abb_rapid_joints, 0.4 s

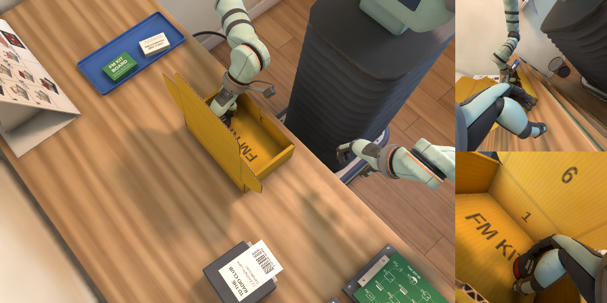R joints 46 29 -51 100 48 -101 97, 509 -77 15, 0 0 -100, 100 -5 0, 50, tips 12 6 105, 18 69 106, 3 69 105. L joints 28 66 -18 116 123 -88 -25, 398 244 130, 12 0 -99, -2 100 0, 35, tips 13 -15 104, 18 -63 105, 3 -63 105. Torso joints 285. Base. Camera 816 319 979, -25 -31 -92, -76 65 -1
T_ROB_R: MoveAbsJ [45.9,28.5,-51.1,99.6,47.5,-100.9,96.7], vmax, fine, tool0;
T_ROB_R: g_MoveTo 50.0;
T_ROB_R: Set_thumb [11.9,6.1,104.6];
T_ROB_R: Set_index [18.2,68.6,105.7];
T_ROB_R: Set_middle [3.0,68.8,105.1];
T_ROB_L: MoveAbsJ [27.5,66.1,-17.9,116.5,122.5,-88.0,-25.4], vmax, fine, tool0;
T_ROB_L: g_MoveTo 34.9;
T_ROB_L: Set_thumb [12.6,-15.5,104.4];
T_ROB_L: Set_index [18.2,-63.0,104.9];
T_ROB_L: Set_middle [3.2,-62.9,105.1];
Set_torso [285.3];
Set_base [0.0,0.0,0.0];

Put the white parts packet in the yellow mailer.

T_ROB_R: MoveAbsJ [46.1,28.7,-50.4,100.5,48.5,-102.3,96.9], vmax, fine, tool0;
T_ROB_R: g_MoveTo 60.2;
T_ROB_R: Set_thumb [13.0,2.6,104.5];
T_ROB_R: Set_index [18.2,75.2,105.6];
T_ROB_R: Set_middle [3.0,74.5,105.0];
T_ROB_L: Set_thumb [12.8,-16.0,104.4];
T_ROB_L: Set_index [18.2,-63.2,104.9];
T_ROB_L: Set_middle [3.2,-62.7,104.7];
